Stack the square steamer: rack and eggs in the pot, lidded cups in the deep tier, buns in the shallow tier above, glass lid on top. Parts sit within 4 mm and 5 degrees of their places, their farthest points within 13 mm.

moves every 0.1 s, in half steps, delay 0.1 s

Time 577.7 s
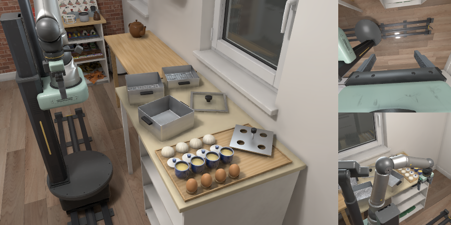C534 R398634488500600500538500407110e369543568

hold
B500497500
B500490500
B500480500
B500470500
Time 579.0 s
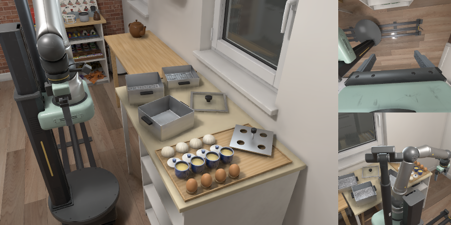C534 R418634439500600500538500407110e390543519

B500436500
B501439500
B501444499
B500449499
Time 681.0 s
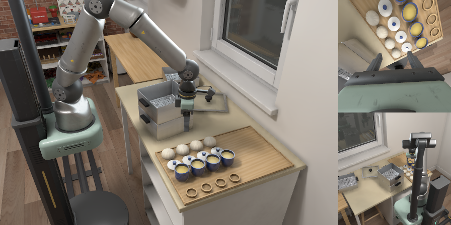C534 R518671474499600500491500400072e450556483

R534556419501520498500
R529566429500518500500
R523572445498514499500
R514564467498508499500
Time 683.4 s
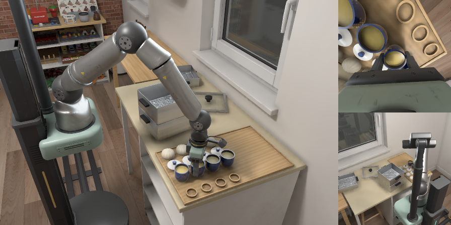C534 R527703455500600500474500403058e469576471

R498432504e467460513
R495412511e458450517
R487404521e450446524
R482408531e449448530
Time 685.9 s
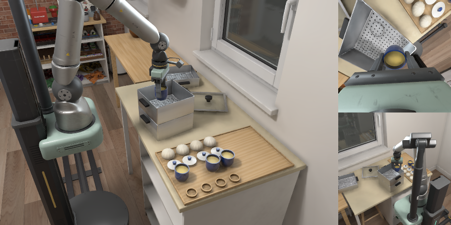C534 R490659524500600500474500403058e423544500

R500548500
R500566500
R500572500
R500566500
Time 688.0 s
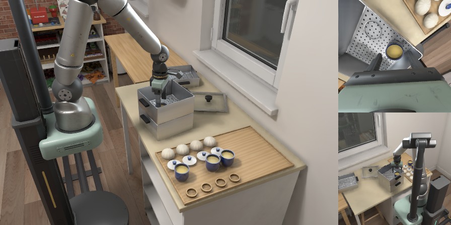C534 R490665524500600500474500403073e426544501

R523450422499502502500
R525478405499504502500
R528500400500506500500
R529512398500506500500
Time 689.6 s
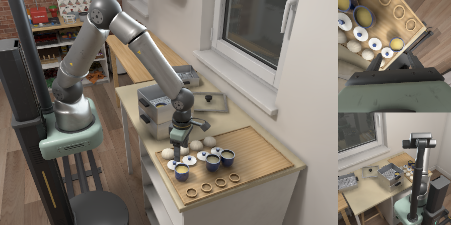C534 R511686449500600500462500407073e455562472

R502540496
R500516500
hold
hold
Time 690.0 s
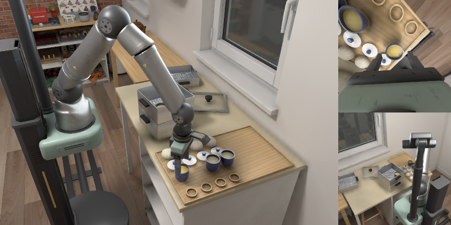C534 R511693448500600500462500408073e458565471

hold
R500528500
R500552500
R500556500501500503500
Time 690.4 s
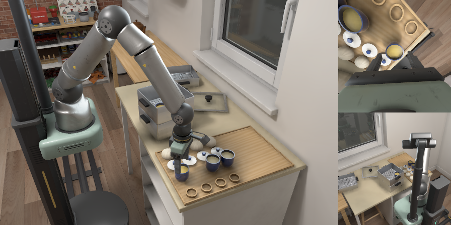C534 R511695448501600500462500408073e459566471

R500544500
R500524500
R500506500
hold
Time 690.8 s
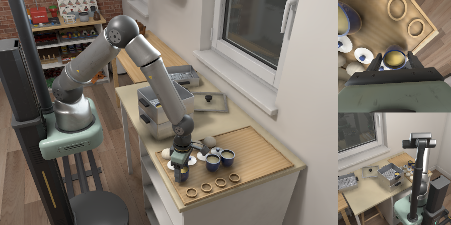C534 R511705448499600500462500408073e464571468

hold
R500500500500500500480
hold
hold
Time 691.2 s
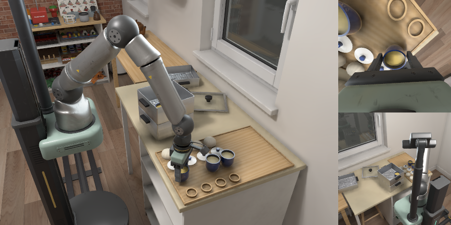C534 R511705448500600500462500408058e464571468

hold
R500496500
R500478500500500500494
R501454503
R500428513
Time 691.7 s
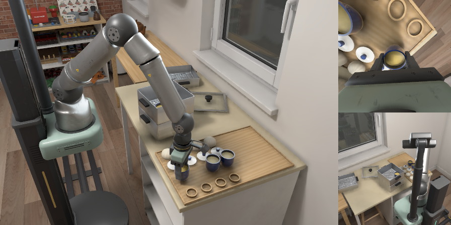C534 R511700448500600500462500408058e462568470

R499410529
R499410547500498500500
R500418563500496500500
R500428576500496500500
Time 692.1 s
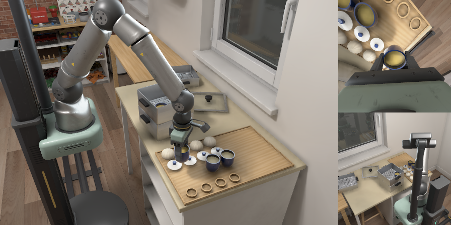C534 R511681458500600500463500407058e451557479

R499438582500496500500
R500446589500496500500
R500454594502496501500e468478533
R501458597502496501500e472484529
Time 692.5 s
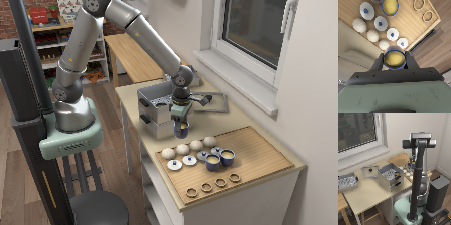C534 R511670475500600500465500406058e444552487

R498462597500494500500
R499464600
R500464598500496500500
R500466598502496501500
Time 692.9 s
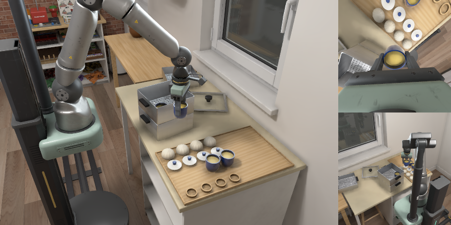C534 R510660500500600500469500405058e437548495

R499466600502496501500
R499470600500494500500
R499476600
R499488596502496501500
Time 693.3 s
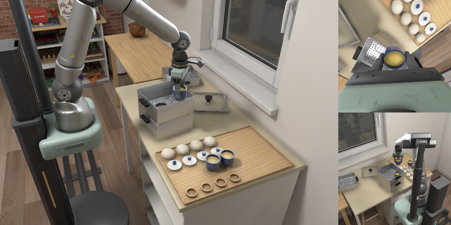C534 R510654522500600500472500404058e436548502

R501504588502496501500
R501522561
R499530533
R499522511
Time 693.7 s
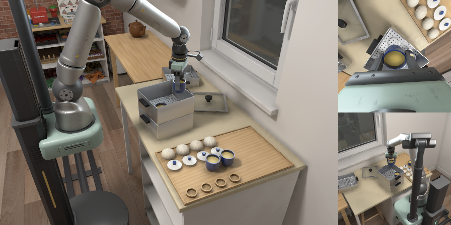C534 R510657536499600500474500404058e439550506

hold
hold
hold
R500522500
R500548500
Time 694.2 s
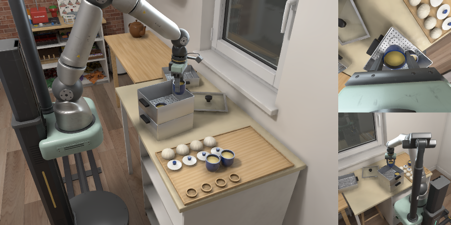C534 R510659537500600500474500404058e441551507

R500566500
R500572500
R500566500
R500554500
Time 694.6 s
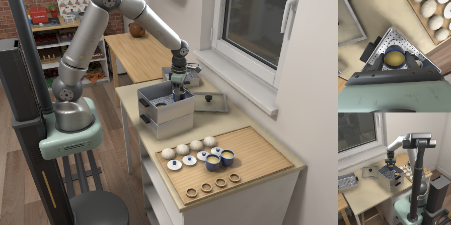C534 R510674537499600500474500403058e449556509

R498540499
R498526499
R500512500
hold
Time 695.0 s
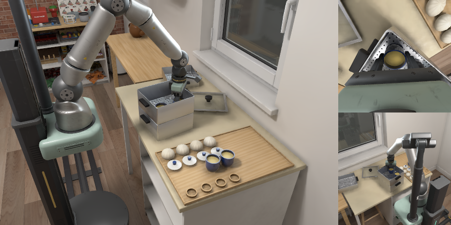C534 R510682536499600500474500404058e453558510

hold
R500502500500500500514
hold
R500500500
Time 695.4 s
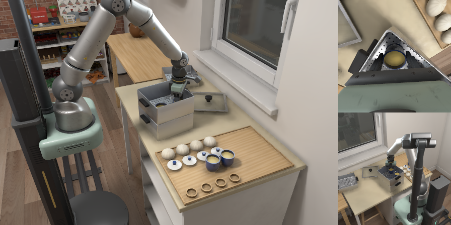C534 R510682536499600500474500404072e453558511

hold
R500484500
R500460500
R502432496e467474481
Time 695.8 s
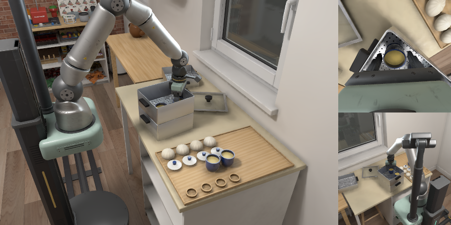C534 R510678536499600500474500404072e450557510

R505410489e456470476
R510404476
R518410460
R527434437
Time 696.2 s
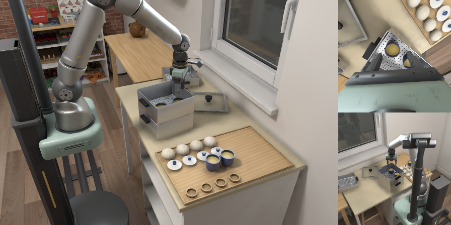C534 R512658531500600500474500404072e441550504

R534468419
R538500410
R539524408
R540540411
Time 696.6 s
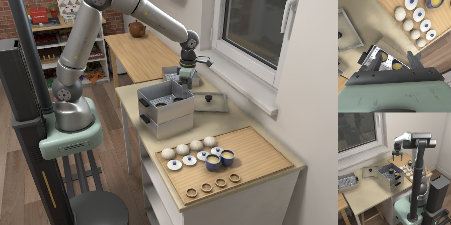C534 R520656512499600500474500404072e444552498

R538548414
R537550413
R536552415
R538552416
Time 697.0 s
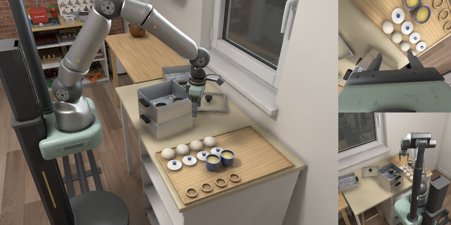C534 R529667493499600500474500404072e454558492

R536550415
R535550417
R535554417e541544453
R534558423e541548453
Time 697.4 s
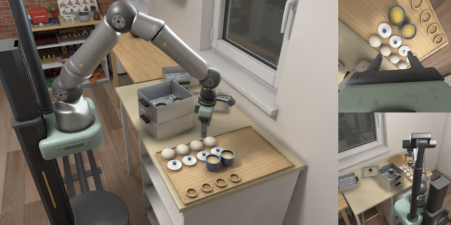C534 R537679474499600500474500403072e464567483

R529560432e538550461
R523558449
R514550467
R506534483
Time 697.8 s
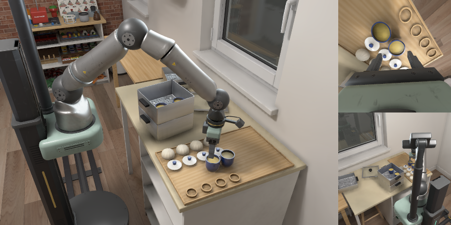C534 R542691462499600500474500403072e472578476

hold
R500502500
hold
hold
R500526500
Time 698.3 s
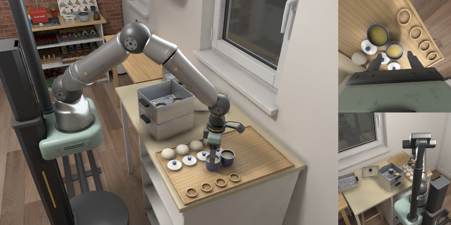C534 R542693462499600500474500404072e473579475

R500552500
R500556500498500499500
R499542502499500497500
R499524502
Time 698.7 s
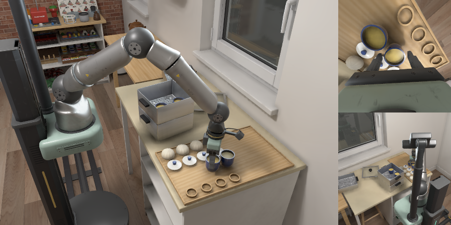C534 R542702462499600500474500404072e476583475

hold
hold
hold
R500500500500500500480
hold
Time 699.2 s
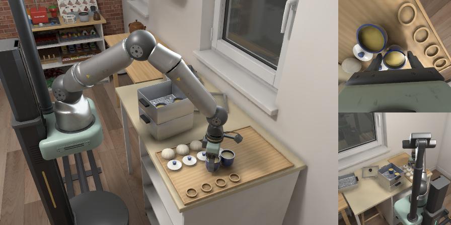C534 R542705462500600500474500404072e477585475

hold
hold
R500496500
R500478500
R499454502
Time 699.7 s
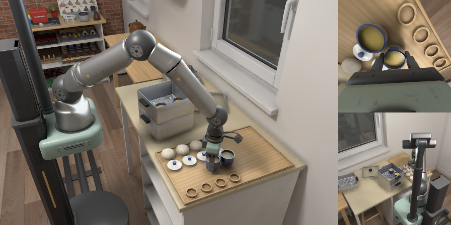C534 R542704462500600500474500404058e476583475

R497426505
R496406513
R489400526
R484404537
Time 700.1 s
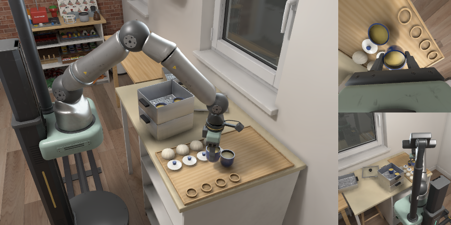C534 R541687464501600500474500404058e468572478

R478414549
R472422560
R467432571
R463444578
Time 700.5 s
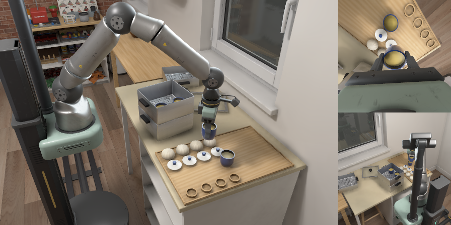C534 R536668476501600500474500404058e457561486

R460454585
R461462588
R460470589
R458476593
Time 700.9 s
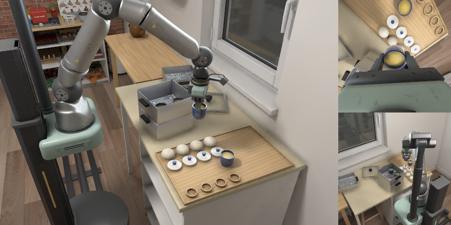C534 R527659495501600500474500404058e447554494

R456480592
R456482592
R458484593
R457484595
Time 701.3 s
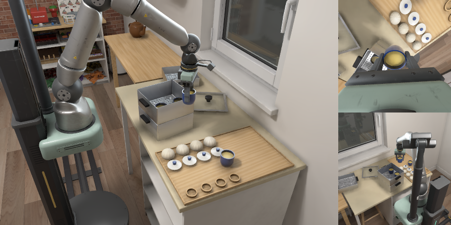C534 R517655516501600500474500404058e439550501

R456484592e476490517
R456486592
R457490595
R457496595
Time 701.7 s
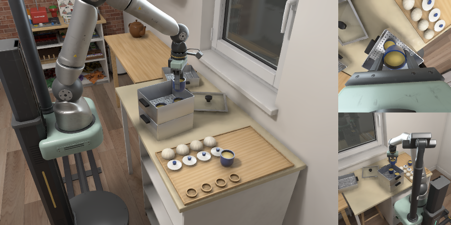C534 R507652536501600500474500404058e435548506

R459508587
R464522576
R476534553
R489536526
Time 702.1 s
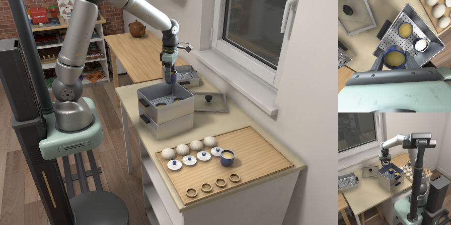C534 R499654553501600499474500404058e435548510

R496522509
hold
hold
hold
